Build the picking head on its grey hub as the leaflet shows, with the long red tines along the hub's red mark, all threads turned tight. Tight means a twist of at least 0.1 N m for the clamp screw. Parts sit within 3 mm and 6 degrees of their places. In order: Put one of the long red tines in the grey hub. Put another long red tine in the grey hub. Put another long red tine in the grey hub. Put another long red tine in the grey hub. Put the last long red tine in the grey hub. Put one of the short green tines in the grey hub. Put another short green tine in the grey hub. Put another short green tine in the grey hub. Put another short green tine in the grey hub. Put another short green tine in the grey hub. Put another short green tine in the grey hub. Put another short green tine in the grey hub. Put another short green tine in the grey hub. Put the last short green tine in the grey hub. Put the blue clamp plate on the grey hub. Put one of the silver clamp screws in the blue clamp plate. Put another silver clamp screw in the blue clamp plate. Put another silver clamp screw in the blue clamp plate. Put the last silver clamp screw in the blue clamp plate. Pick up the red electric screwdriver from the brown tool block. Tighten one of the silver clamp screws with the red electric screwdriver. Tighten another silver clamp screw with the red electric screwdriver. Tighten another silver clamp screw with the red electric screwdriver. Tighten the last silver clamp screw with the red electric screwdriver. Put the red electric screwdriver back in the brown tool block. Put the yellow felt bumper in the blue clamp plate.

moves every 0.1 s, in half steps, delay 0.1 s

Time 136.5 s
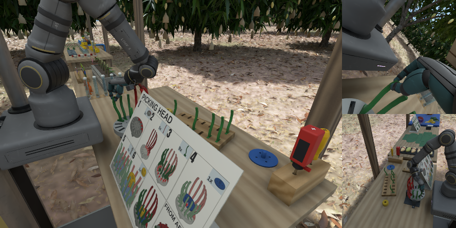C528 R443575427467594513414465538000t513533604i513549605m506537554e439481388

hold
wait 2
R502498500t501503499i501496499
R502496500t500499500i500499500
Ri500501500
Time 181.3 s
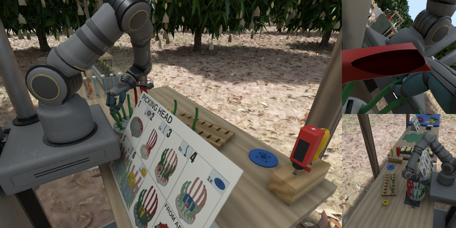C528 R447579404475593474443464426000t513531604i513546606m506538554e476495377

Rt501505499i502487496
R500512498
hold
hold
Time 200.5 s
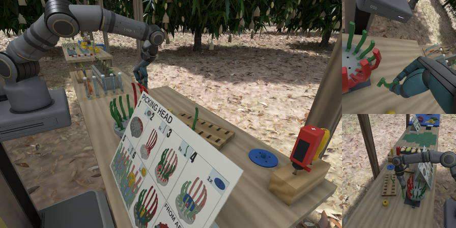C528 R465567455520598490413522544000t513530604i514546605m506537554e412501414

B486533500
B490524500
B495514500
hold
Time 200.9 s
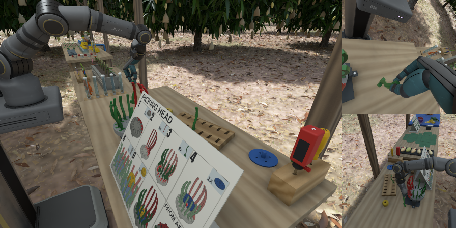C528 R455567463520598490413522544000t513530604i514546605m506537554e403501421

hold
hold
hold
hold
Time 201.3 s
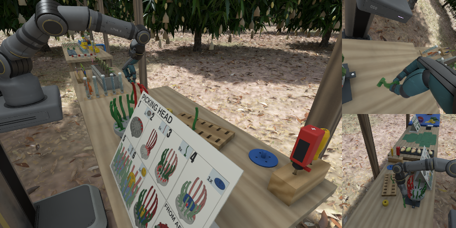C528 R455568463519598490413522544000t513530604i514546605m506537554e403501421

R499492488
R499482473500502500500
R499456457500510500500
R499430447500520500500
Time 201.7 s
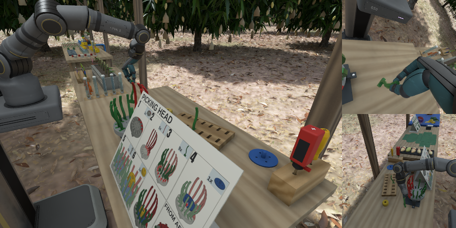C528 R455566461519598490413522545000t513530604i514546605m506537554e402499419

R496406435500538500500
R496394427500554500500
R496398412500568500500
R499414399500574500500
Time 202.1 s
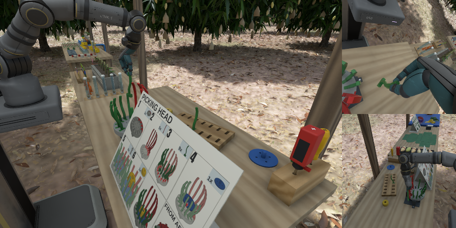C528 R454550450517598486426522564000t513530604i514546605m506537554e393491414

R504444384500576500500
R507474372500576500500
R512512367500576502500
R512542369500576502500
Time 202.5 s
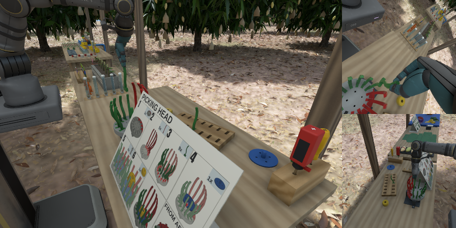C528 R454541429509598480462522590000t513530604i514546605m506537554e385486408

R512568384500574500500
R511584402498568500500
R510588425498554500500
R509586444500538500500
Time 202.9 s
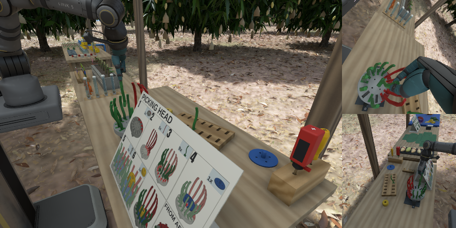C528 R456553410500598478503522598000t513530604i514546605m506537554e383487402

R505576464500522498500
R503564479500512498500
R502550491
R501538496t500507497m500500499
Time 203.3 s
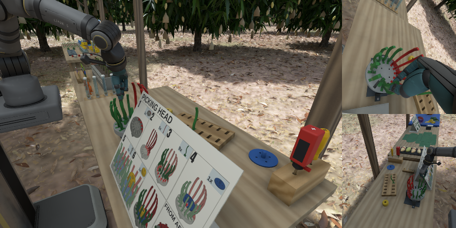C528 R457566403497598479517522596000t513530604i514546605m506537554e384490399

R500522500
R500510500
hold
hold
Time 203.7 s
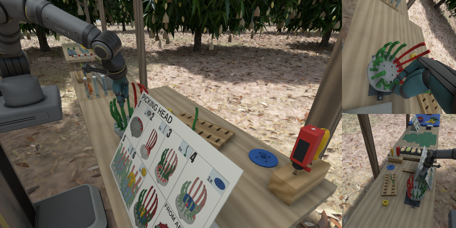C528 R457570403497598479517522596000t512531604i514546605m506537553e385491398

hold
R501500506500502500500
R502502508500504500500
R502504510500508500500
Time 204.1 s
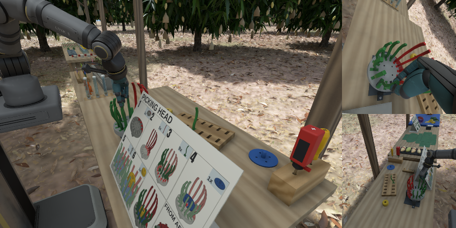C528 R457570403497598479517522596000t512531604i514546605m506537553e385491399

R504504509500508500500
R504506507
R501506504
R500510502
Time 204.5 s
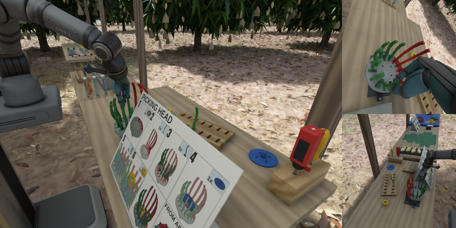C528 R457571404496598479521522595000t512531604i514546605m506537553e385491399

R500510500
R500514498502500500500
R500516494504500499500
R500520492508500500500
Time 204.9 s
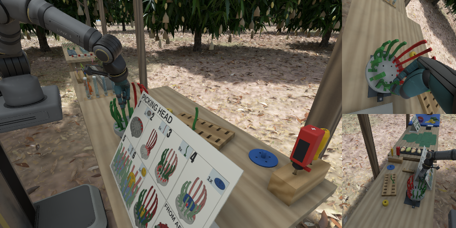C528 R457573404496598479521521595000t512531604i514546605m506537553e385491398

R500518492508500500500
hold
R500506498
hold
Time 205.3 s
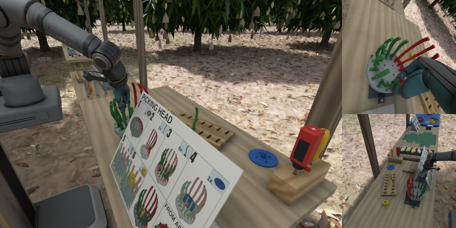C528 R457576403496599483521517596000t512531604i514546605m506537553e386493396

hold
R500498502t501504499i501497499
Rt501500500i500500501
R500496502t500499500i500501500
R500494502t500498500i500501500
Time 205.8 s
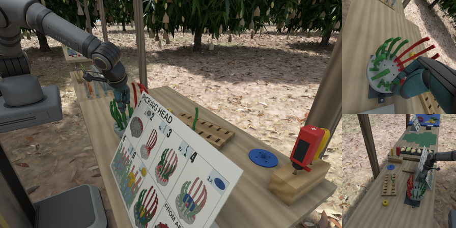C528 R457575403496599483521517596001t512529604i514548606m506537553e386493396

R501482504t500498500i500502499
R504468507500502500500t500497500i500503500
R509454512500508498500t500492500i499509500m500500502
R514446513500516498500i499509500m500499506
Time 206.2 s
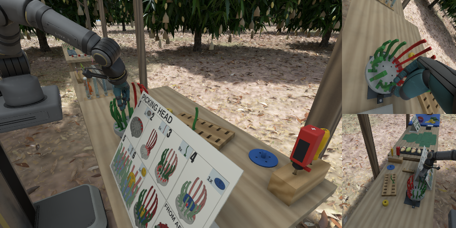C528 R457571404496599483523517596006t512526604i513551605m506537554e385492397

R521446511497536497500
R527450508497556495500m500500502
R530458505497572495500m499500502
R532464504494580493500
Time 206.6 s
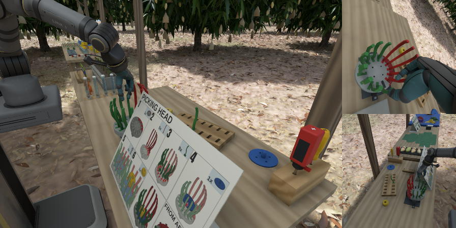C528 R461562406494598483549518586014t512521604i513558605m506537558e381486402

R532468502494584493500
R532468502492584494500m500500502
R531468500493584496500t501500501
R531470500491584496500m500500502
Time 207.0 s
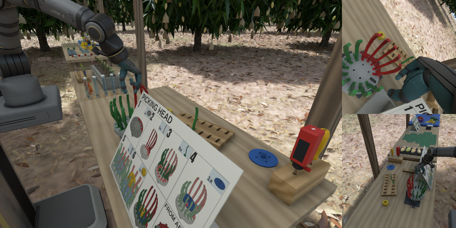C528 R466557406489598483584519551014t512520604i513558605m505536561e378481411

R533470500491584498500
R533470500491584498500
R534472498492584500500
R532472496490584500500
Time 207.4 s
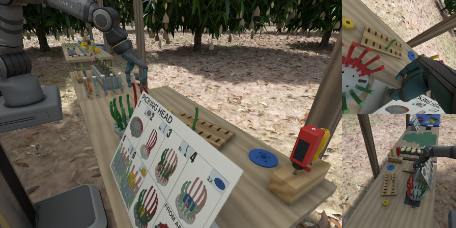C528 R472552406481597486598519503014t513520605i513558605m505536562e380480419

R529474491490580500500e536518528
R524478488492576502500e536520522
R506486482492574502500e531518517
R489494482493574504500
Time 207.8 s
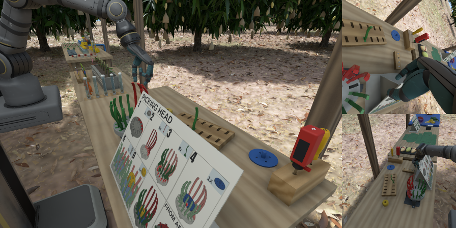C528 R476548404475596491589520458014t513520605i513558605m505536562e386483423

R471498485493578506500
R464500486493580506500
R460500489496582507500
R458498490496582507500
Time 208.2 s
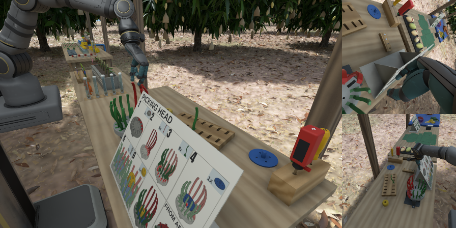C528 R470548402470595501559520422014t513520605i513558605m505536562e389485427

R456492490496576507500
R454486491498566507500
R463478493498548507500
R473474492499528504500
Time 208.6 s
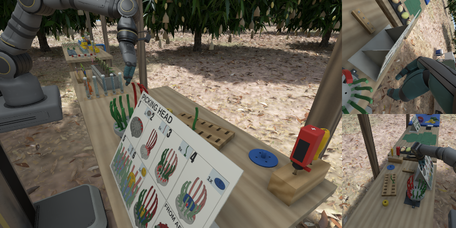C528 R462546400469594512522520405014t513520605i513558605m505536562e391487428

R488480495500512502500
R495488497
hold
hold
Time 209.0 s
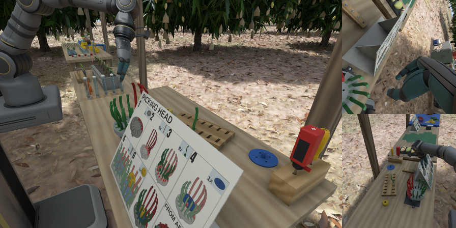C528 R461543400469594514517520404014t513520605i513558605m505536562e391486428

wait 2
B500498500
B500495501
B500495501
B500494500
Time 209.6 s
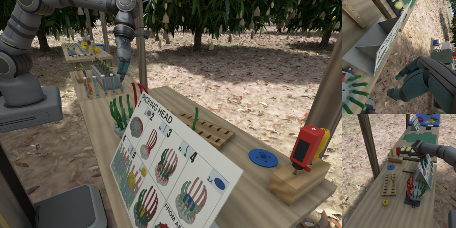C528 R461543399469594514517520404014t513520605i513558605m505536562e391486427

B500492500
B500491500
B501494500
B508498500
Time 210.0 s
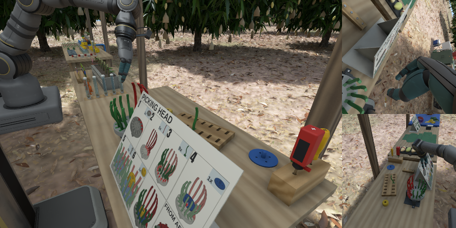C528 R463543396469594514517520404014t513520605i513558605m505536562e393486424

B519500500
B532500500
B544499500
R504502501 B554499500
